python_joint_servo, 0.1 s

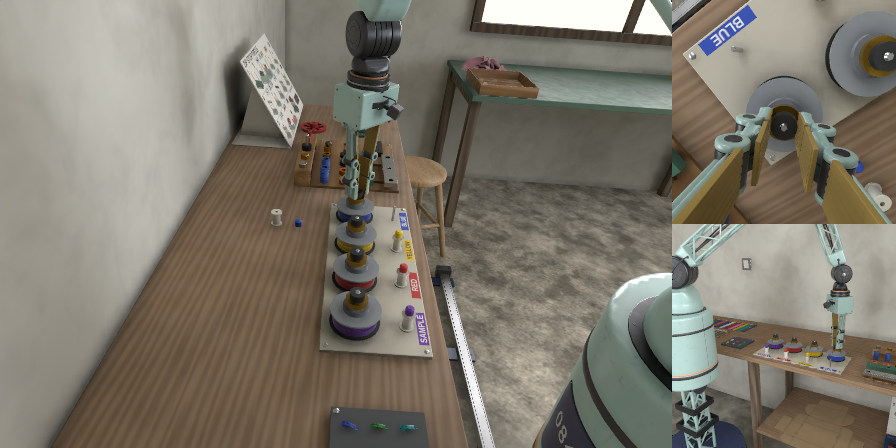R joints 61 48 109 1 22 161, 387 -644 99, 1 0 -100, 68 73 0, 27. Torso joints 228. Base. Camera 435 312 610, 0 -84 -55, -100 -4 6
arm.servo_j([1.067, 0.842, 1.910, 0.010, 0.385, 2.817])
arm.gripper.move(0.027)
torso.move(0.228)
base.move(0.000, 0.000, 0.000)

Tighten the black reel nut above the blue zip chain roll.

arm.servo_j([1.066, 0.842, 1.911, 0.008, 0.384, 2.907])
arm.gripper.move(0.042)
